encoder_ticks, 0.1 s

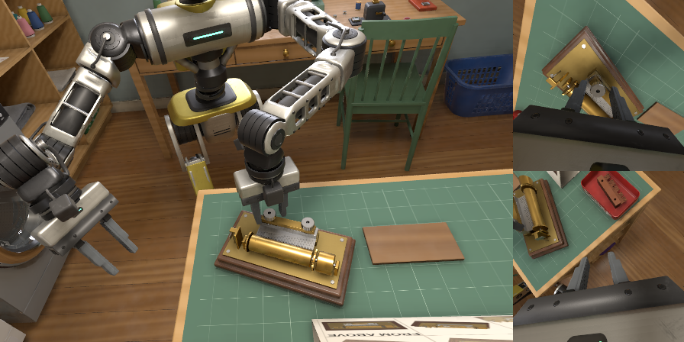R joints 46 45 -17 94 -113 97 -17, 530 -299 961, 38 32 -87, 65 -76 0, 35. L joints 88 4 -90 65 -92 89 -122, 504 -20 894, 0 0 -100, 6 100 0, 43. Torso joints 369. Base. Camera 890 -144 1413, -69 19 -70, 36 93 -10
2567,2557,1854,3123,763,3153,1849,35,3045,2096,1023,2792,1003,3055,659,43,369,0,0,2048

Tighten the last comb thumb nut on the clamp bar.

2567,2557,1854,3123,763,3153,1849,35,3055,2098,1028,2795,1009,3064,663,43,369,0,0,2048
